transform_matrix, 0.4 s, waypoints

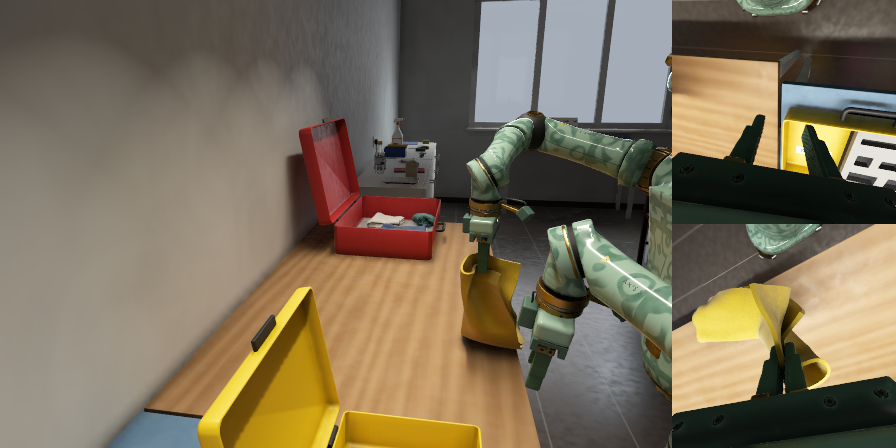R 448 -160 229, -2 -6 -100, 25 97 -6, 5. L 408 218 199, 13 -22 -97, 24 95 -18, 46. Base. Camera 588 976 621, 16 -95 -26, -99 -16 -1
right matrix: -0.968 0.250 -0.024 0.448 0.251 0.966 -0.058 -0.160 0.009 -0.063 -0.998 0.229; gripper: 0.005
left matrix: -0.962 0.239 0.130 0.408 0.208 0.954 -0.216 0.218 -0.175 -0.181 -0.968 0.199; gripper: 0.046
base: 0.000 0.000 0.000

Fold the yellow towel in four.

right matrix: -0.963 0.269 -0.024 0.453 0.270 0.961 -0.060 -0.156 0.007 -0.065 -0.998 0.228; gripper: 0.003
left matrix: -0.895 0.391 0.215 0.404 0.367 0.919 -0.144 0.222 -0.254 -0.050 -0.966 0.203; gripper: 0.043
